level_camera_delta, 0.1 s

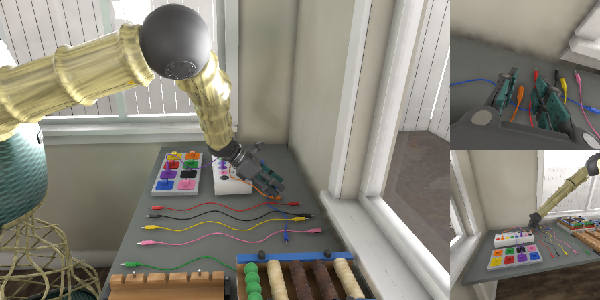R 157 519 866, 76 64 -3, -3 0 -100, 36. Camera 574, -1 41 91, 100 2 0

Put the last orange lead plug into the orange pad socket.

R498505500500497500485
